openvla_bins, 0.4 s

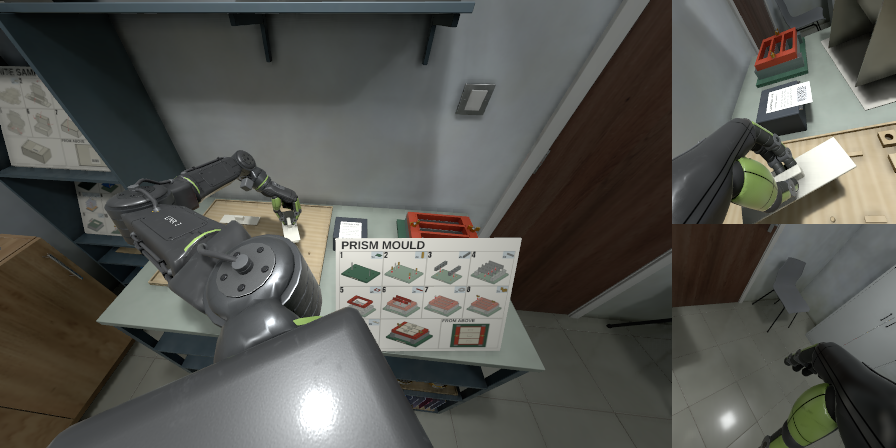R 438 369 -68, 0 73 68, 91 -29 30, 96, tips 15 -12 123, 21 106 124, 4 106 125, -13 107 122, -28 104 102. L -156 -11 745, 6 86 50, -97 17 -18, 7, tips 15 -35 124, 24 -58 125, 6 -57 126, -10 -42 57, -22 -41 51. Base. Head 66 43. Camera 1434, 0 -73 -68

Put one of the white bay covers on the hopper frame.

128 128 128 128 128 128 255 128 128 128 128 128 128 128 128 128 128 128 128 128 128 128 193 88 140 128 101 104 0 128 128 128 128 128 128 128 128 128 128 127 127 128 128 128 128 128 128 128 128
